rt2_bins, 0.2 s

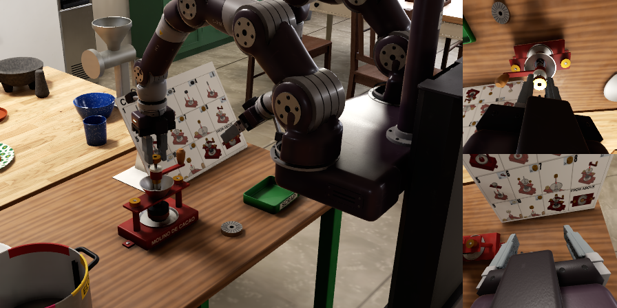R 508 -163 1040, 71 4 -70, 5 -100 -1, 94. L 528 135 1070, 0 0 -100, 32 95 0, 26. Base. Camera -499 1088 1786, 57 -69 -45, -77 -64 0

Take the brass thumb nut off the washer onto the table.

0 128 128 128 128 128 128 0 128 128 134 128 128 128 214 128 128 128
